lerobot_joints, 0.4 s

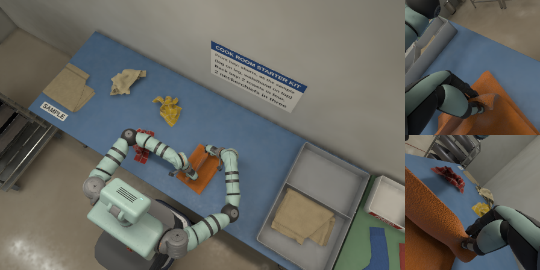R joints 64 43 -43 73 128 -76 -35, 574 -97 85, 0 26 -97, 11 96 26, 1, tips 12 28 105, 18 44 106, 3 41 107. L joints 89 27 -75 99 103 -71 19, 400 -94 85, 0 18 -98, 0 98 18, 2, tips 12 -29 105, 18 -43 106, 1 -43 104. Torso joints 220. Base. Camera 162 -356 1707, 28 20 -94, 52 -85 -2
{"right_j1.pos": 63.5, "right_j2.pos": 42.6, "right_j3.pos": -42.8, "right_j4.pos": 73.5, "right_j5.pos": 128.4, "right_j6.pos": -76.4, "right_j7.pos": -35.1, "right_grip.pos": 2, "right_thumb_x.pos": 12.2, "right_thumb_y.pos": 28.4, "right_thumb_z.pos": 104.7, "right_index_x.pos": 18.2, "right_index_y.pos": 43.6, "right_index_z.pos": 106.0, "right_middle_x.pos": 3.1, "right_middle_y.pos": 40.9, "right_middle_z.pos": 106.8, "left_j1.pos": 89.5, "left_j2.pos": 27.1, "left_j3.pos": -75.1, "left_j4.pos": 98.9, "left_j5.pos": 103.1, "left_j6.pos": -71.3, "left_j7.pos": 19.2, "left_grip.pos": 2, "left_thumb_x.pos": 12.5, "left_thumb_y.pos": -28.6, "left_thumb_z.pos": 105.4, "left_index_x.pos": 18.1, "left_index_y.pos": -43.4, "left_index_z.pos": 105.8, "left_middle_x.pos": 1.3, "left_middle_y.pos": -42.6, "left_middle_z.pos": 104.5, "t1.pos": 220.3, "forward.pos": 0.0, "left.pos": 0.0, "turn_left.pos": 0.0}

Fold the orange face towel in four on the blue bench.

{"right_j1.pos": 58.9, "right_j2.pos": 42.5, "right_j3.pos": -39.1, "right_j4.pos": 70.3, "right_j5.pos": 133.0, "right_j6.pos": -78.5, "right_j7.pos": -43.0, "right_grip.pos": 0, "right_thumb_x.pos": 18.0, "right_thumb_y.pos": 64.8, "right_thumb_z.pos": 84.6, "right_index_x.pos": 14.6, "right_index_y.pos": 17.5, "right_index_z.pos": 90.9, "right_middle_x.pos": 5.0, "right_middle_y.pos": 25.4, "right_middle_z.pos": 97.3, "left_j1.pos": 90.4, "left_j2.pos": 20.8, "left_j3.pos": -77.4, "left_j4.pos": 92.6, "left_j5.pos": 102.5, "left_j6.pos": -72.2, "left_j7.pos": 19.8, "left_grip.pos": 0, "left_thumb_x.pos": 18.1, "left_thumb_y.pos": -68.2, "left_thumb_z.pos": 83.2, "left_index_x.pos": 15.3, "left_index_y.pos": -18.4, "left_index_z.pos": 91.3, "left_middle_x.pos": 4.4, "left_middle_y.pos": -33.1, "left_middle_z.pos": 98.0, "t1.pos": 220.3, "forward.pos": -0.1, "left.pos": 0.0, "turn_left.pos": 0.0}
